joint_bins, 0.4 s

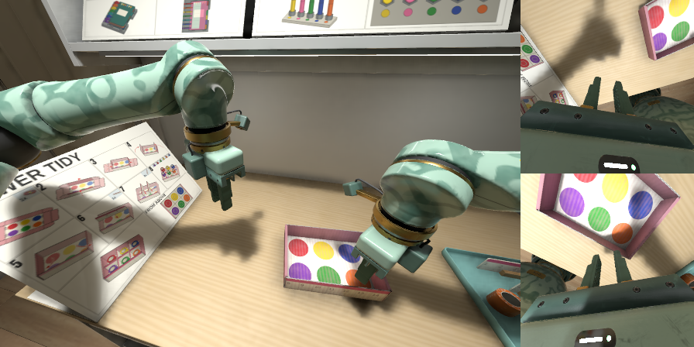R joints 132 39 -108 124 -102 93 5, 431 -142 910, 0 0 -100, 74 -68 1, 24. L joints 125 39 -85 112 -112 122 -2, 466 148 1001, 1 -1 -100, -56 -83 0, 24. Torso joints 186. Base. Camera 225 18 1237, 82 17 -55, 21 -98 0

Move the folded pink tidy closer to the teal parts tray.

122 107 123 126 126 111 50 56 160 162 124 135 136 156 90 56 128 128 128 128
